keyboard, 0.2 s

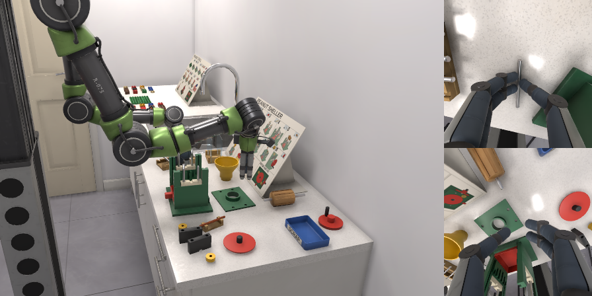R 95 558 1105, 0 100 0, -8 0 -100, 24, tips 0 -21 145, 12 20 147, -12 20 147. L -135 692 1327, 1 100 0, 56 0 -83, 1, tips 0 10 146, 12 -8 147, -12 -7 147. Base. Camera 709, 1 39 92, 100 -3 0

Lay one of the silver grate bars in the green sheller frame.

L> a11 r1 s2 e6 x1
